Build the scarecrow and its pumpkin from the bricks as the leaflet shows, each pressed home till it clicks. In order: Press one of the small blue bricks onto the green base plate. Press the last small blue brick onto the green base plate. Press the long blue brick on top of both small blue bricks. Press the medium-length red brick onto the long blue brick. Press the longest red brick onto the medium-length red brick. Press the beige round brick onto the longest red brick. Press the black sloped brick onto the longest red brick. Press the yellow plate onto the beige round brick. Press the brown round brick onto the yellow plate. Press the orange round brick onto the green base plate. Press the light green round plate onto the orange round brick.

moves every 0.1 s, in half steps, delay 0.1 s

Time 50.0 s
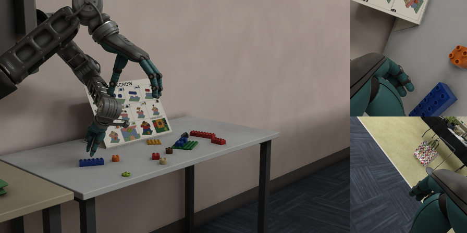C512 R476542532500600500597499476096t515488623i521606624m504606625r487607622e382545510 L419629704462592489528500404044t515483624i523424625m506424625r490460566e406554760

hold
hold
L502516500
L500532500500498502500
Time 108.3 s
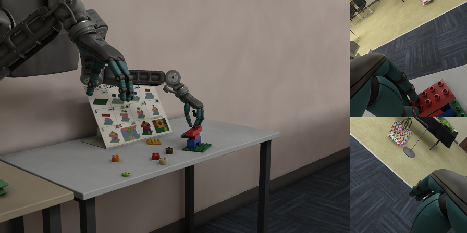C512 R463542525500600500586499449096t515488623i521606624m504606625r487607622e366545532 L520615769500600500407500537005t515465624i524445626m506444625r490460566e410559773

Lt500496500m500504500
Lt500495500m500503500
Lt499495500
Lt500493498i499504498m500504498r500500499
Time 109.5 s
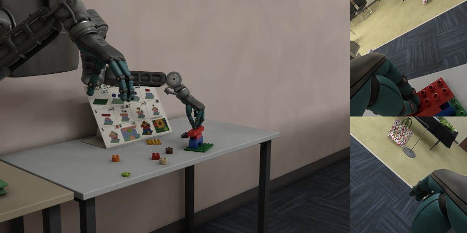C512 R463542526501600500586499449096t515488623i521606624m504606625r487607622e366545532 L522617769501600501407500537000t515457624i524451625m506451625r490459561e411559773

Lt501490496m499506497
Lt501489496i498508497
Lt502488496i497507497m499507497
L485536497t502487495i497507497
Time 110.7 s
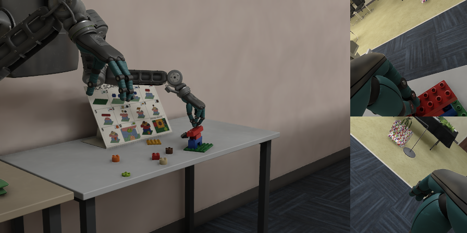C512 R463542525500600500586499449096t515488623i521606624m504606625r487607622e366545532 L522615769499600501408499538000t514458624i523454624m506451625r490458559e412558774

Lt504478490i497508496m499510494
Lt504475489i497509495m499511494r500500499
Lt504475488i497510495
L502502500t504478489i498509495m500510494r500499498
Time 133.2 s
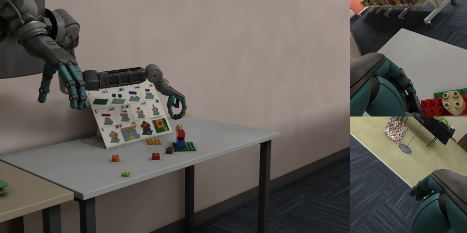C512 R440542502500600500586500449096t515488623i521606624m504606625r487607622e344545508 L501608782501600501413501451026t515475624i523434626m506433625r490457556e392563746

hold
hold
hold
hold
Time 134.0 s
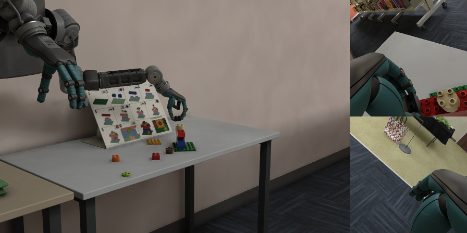C512 R440542502500600500586499449096t515488623i521606624m504606625r487607622e344545508 L502610780501600501408501460026t515475624i523434626m506433625r490457556e392563747

L509514494500536500500
L507514494500534502500
L505514495498526502500
L503516497498518500500
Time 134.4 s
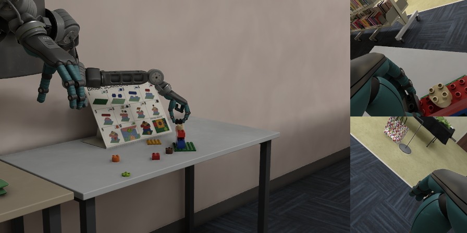C512 R440542502500600500586500449096t515488623i521606624m504606625r487607622e344545508 L504613779500600501401500485026t515475624i523434625m506433625r490457556e394559750

hold
L500504500
L500500500500500500500
hold
L500500500
L502502500498498500500
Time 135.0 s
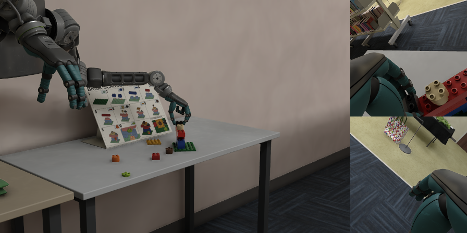C512 R440542502500600500586499449096t515488623i521606624m504606625r487607622e344545508 L505615779500600500400500491026t515475624i523434626m506433625r490457556e396559751

L502504500496496499500
hold
L500504500
hold
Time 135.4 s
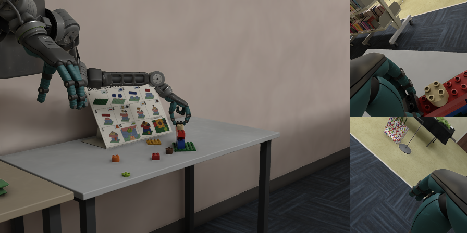C512 R440542502500600500586500449096t515488623i521606624m504606625r487607622e344545508 L505616779500600498401500489026t515475624i523434626m506433625r490457556e396559750

L500502500
L500504500
hold
L498504500
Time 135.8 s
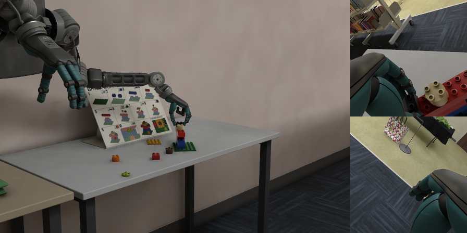C512 R440542502500600500586499449096t515488623i521606624m504606625r487607622e344545508 L505616779500600499401500489026t515475624i523434625m506433625r490457556e396559750

hold
L498504500
hold
hold
L498500500
L496496501
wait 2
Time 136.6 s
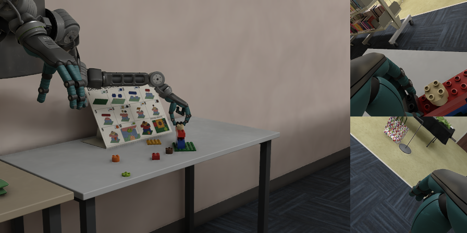C512 R440542502500600500586500449096t515488623i521606624m504606625r487607622e344545508 L505616779500600499401500489026t515475624i523434625m506433625r490457556e396559750

hold
L500502500t500479494i500511497m499510497
hold
L500504500
hold
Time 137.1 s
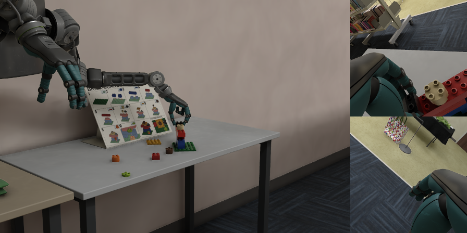C512 R440542502500600500586499449096t515488623i521606624m504606625r487607622e344545508 L505616779500600499401500489026t514475624i525434625m506433625r490457556e396559750

L500504500
hold
L500504498t503479494
hold
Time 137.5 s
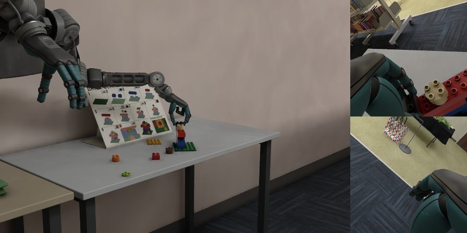C512 R440542502500600500586499449096t515488623i521606624m504606625r487607622e344545508 L505616779500600499401500489026t513475624i525434625m505433625r490457556e396559750

hold
L500500498500494500500
L500496498500488500500
hold
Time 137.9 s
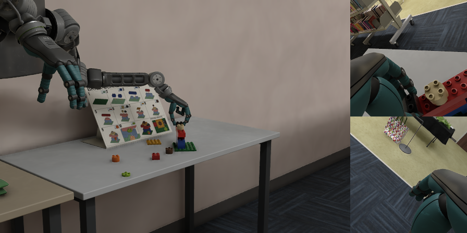C512 R440542502500600500586499449096t515488623i521606624m504606625r487607622e344545508 L505616779501600499401500487026t514475624i525434625m505433625r490457556e396560750

L502498500
hold
L500502500
Lt504479494i498511497
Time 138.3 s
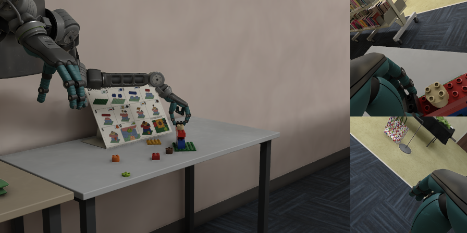C512 R440542502500600500586499449096t515488623i521606624m504606625r487607622e344545508 L505616779501600499401500484026t514475624i525434625m505433625r490457556e395560750

L500504500
hold
L500504500
hold
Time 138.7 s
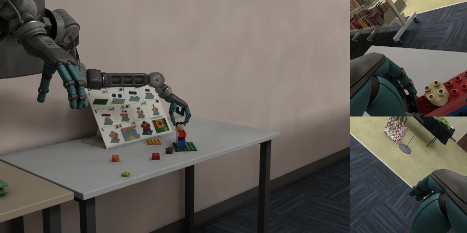C512 R440542502500600500586499449096t515488623i521606624m504606625r487607622e344545508 L505616779501600499401500484026t515475624i525434626m505433625r490457556e396560749

hold
L500506498t503475492i498513496m500511496
L498510498t503471490i497515495m500513495
L497514497
L495516497t504471490
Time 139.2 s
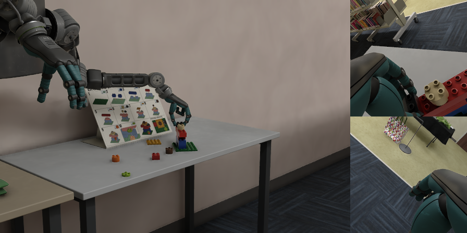C512 R440542502500600500586499449096t515488623i521606624m504606625r487607622e344545508 L505616779501600499401501484026t515475624i525434625m506434625r490457556e396560749

L495518497m500513495
L495516495
hold
L493516495
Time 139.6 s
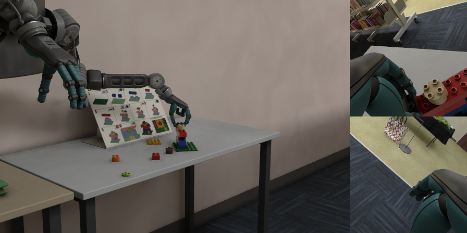C512 R440542502501600500586499449096t515488623i521606624m504606625r487607622e344545508 L505617779501600499401501484026t515475624i524434625m506434625r490457556e395561749

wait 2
L495508497t502485496i499508498m500507498
L498502500t499500500i500501500m500501500
L498500500t500502500i500498500m500498500
Lt500504500i500496500m500496500
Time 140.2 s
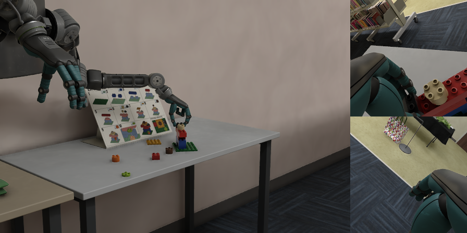C512 R440542502500600500586499449096t515488623i521606624m504606625r487607622e344545508 L505617779501600499401501484028t515476624i524434626m506433625r490457556e396560749

Lt500507500i500490500m500491500r500501502
Lt500508500i500490500m500491500r500502506
Lt500504500i500494500m500494500r500503507
Lm500498500r500502506
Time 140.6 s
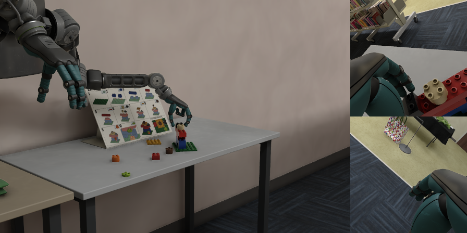C512 R440542502500600500586499449096t515488623i521606624m504606625r487607622e344545508 L505617779501600499401500484045t515483624i524424626m506424625r490459559e396560749

L500496500t500499500r500501505
L500484500
L497470503
L481458508500500502500
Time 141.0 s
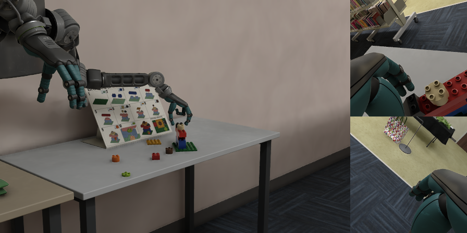C512 R440542502500600500586499449096t515488623i521606624m504606625r487607622e344545508 L505615779501600499401500484045t515483624i524423626m506423625r490460565e395560749

L466456512
L473472508
L488490503
hold
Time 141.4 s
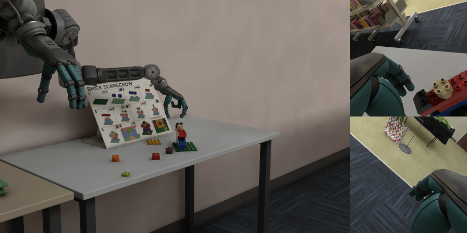C512 R440542502500600500586500449096t515488623i521606624m504606625r487607622e344545508 L500608781500600499401500484045t515483624i524423626m506423625r490460566e391558751

hold
hold
hold
Lt500501500i499499500m500501500
Lt500507501i498492501m499509497
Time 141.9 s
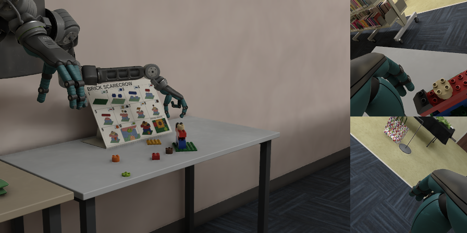C512 R440542502500600500586499449096t515488623i521606624m504606625r487607622e344545508 L500607780500600499401500484045t515483624i524423626m506423625r490460566e390558751

Lt500517501i495481501m499525480
Lt501522500i494478499m500532459
Lt500521498i494482498m500521459
Lt500515498i495488497m501509473
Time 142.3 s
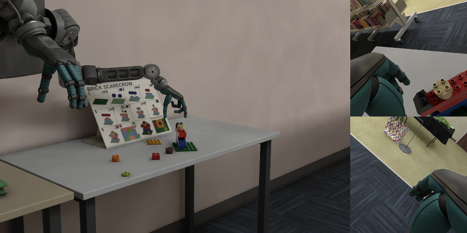C512 R440542502500600500586499449096t515488623i521606624m504606625r487607622e344545508 L500607780500600499401500484058t515501625i519403626m505453596r490460566e390558751

Lm501500488
Li499498499m501501494
Lm500500496
L491500504t500489502i500511502
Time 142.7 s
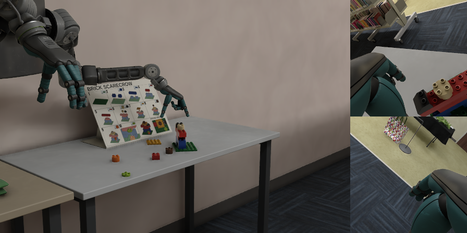C512 R440542502500600500586499449096t515488623i521606624m504606625r487607622e344545508 L500607780500600499401500484072t515512623i515395624m506456576r490460566e390558751

L474500510t500484501i500517498
L452500515t500485499i500516496
L435500521t500490495i500513488e445492494
L426512525t500491489i500505493
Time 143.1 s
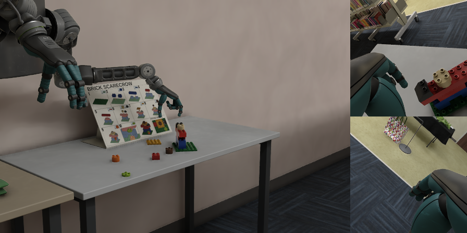C512 R440542502500600500586499449096t515488623i521606624m504606625r487607622e344545508 L492607783500600499401500484047t515496624i515413622m506456575r490460566e386558750

L424532527502500500500t500496494i500504493
L437556520t500498494i500502495
L458576513t500497496i500501500
L477578507t500494497i500504500m500500499r500500499
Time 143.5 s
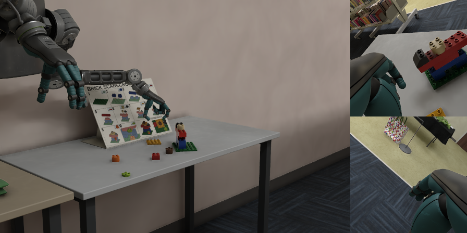C512 R440542502500600500586500449096t515488623i521606624m504606625r487607622e344545508 L477616788500600500401500484038t515490615i515419612m506456575r490460566e374558747

L489570505502498502500t500498496i500500499r500500501
L494558501t500498501i500503498r500499500
L498544500t500495501i501506498m500500497r500499498
L500526500t500500498i500499499m500500501r500500501
